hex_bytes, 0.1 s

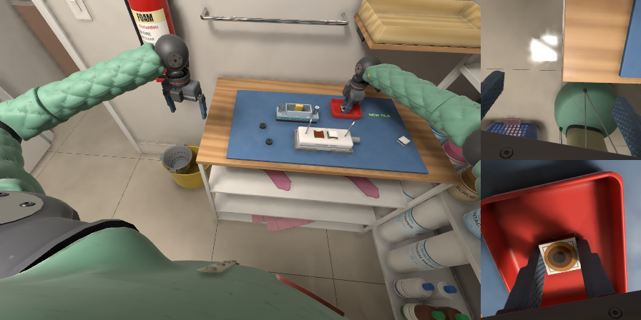R 503 663 759, 0 100 0, -9 0 -100, 33. L -185 496 551, 0 100 0, 96 0 -29, 110. Base. Camera 694, 0 82 57, 100 0 0

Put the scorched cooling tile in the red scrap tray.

800800800800800800906800800800800800800000800800800
